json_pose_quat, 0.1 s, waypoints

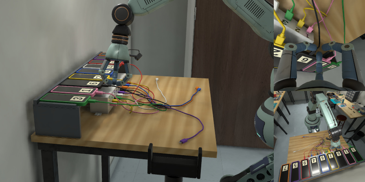R 585 154 114, 9 23 -97, -22 95 21, 16, tips 0 -16 133, 14 8 133, -14 8 132. Base. Camera 320 1302 474, 15 -94 -31, -99 -16 1
{"arm": {"position": [0.585, 0.154, 0.114], "rotation": [0.058, -0.103, 0.987, 0.113], "gripper": 0.016, "thumb": [0.000, -0.016, 0.133], "index": [0.014, 0.008, 0.133], "middle": [-0.014, 0.008, 0.132]}, "base": [0.000, 0.000, 0.000]}

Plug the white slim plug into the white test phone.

{"arm": {"position": [0.586, 0.155, 0.121], "rotation": [0.059, -0.104, 0.986, 0.113], "index": [0.014, 0.008, 0.132], "middle": [-0.014, 0.008, 0.133]}, "base": [0.001, 0.000, 0.001]}
